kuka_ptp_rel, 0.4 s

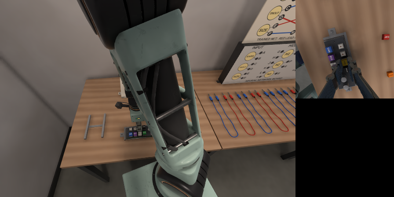R joints -41 18 -34 143 26 24 -93, 313 43 53, 0 0 -100, 98 -22 0, 17. Torso joints 313. Base. Camera -8 109 665, 61 -22 -77, -34 -94 0

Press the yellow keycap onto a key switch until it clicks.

PTP_REL {A1 1.93, A2 1.46, A3 1.90, A4 -0.08, A5 2.12, A6 -1.17, A7 -2.07}
GRIP(9.2)
